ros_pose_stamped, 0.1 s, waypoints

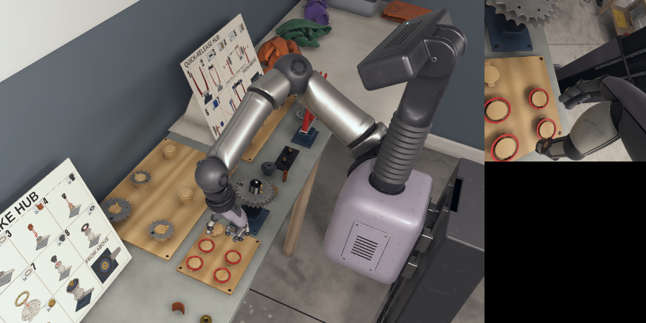R 349 59 946, 27 15 -95, -81 -49 -31, 53, tips 12 7 105, 20 72 106, 5 72 105, -8 34 56. Base. Camera 70 747 1816, 26 -71 -66, -90 -43 10
pose: {position: {x: 0.3491, y: 0.0592, z: 0.9458}, orientation: {x: -0.861, y: 0.484, z: -0.079, w: 0.134}}
gripper: {position: 0.0527}
thumb: {thumb_x: 0.0122, thumb_y: 0.0065, thumb_z: 0.1046}
index: {index_x: 0.0197, index_y: 0.0717, index_z: 0.1056}
middle: {middle_x: 0.0050, middle_y: 0.0720, middle_z: 0.1051}
ring: {ring_x: -0.0084, ring_y: 0.0340, ring_z: 0.0556}
base: {forward: 0.0000, left: 0.0000, turn_left: 0.000}

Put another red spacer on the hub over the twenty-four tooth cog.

pose: {position: {x: 0.3285, y: 0.0314, z: 0.8880}, orientation: {x: -0.915, y: 0.401, z: -0.014, w: 0.027}}
gripper: {position: 0.0540}
thumb: {thumb_x: 0.0124, thumb_y: 0.0055, thumb_z: 0.1044}
index: {index_x: 0.0197, index_y: 0.0723, index_z: 0.1055}
middle: {middle_x: 0.0050, middle_y: 0.0725, middle_z: 0.1051}
ring: {ring_x: -0.0084, ring_y: 0.0344, ring_z: 0.0543}
base: {forward: -0.0001, left: 0.0000, turn_left: 0.000}
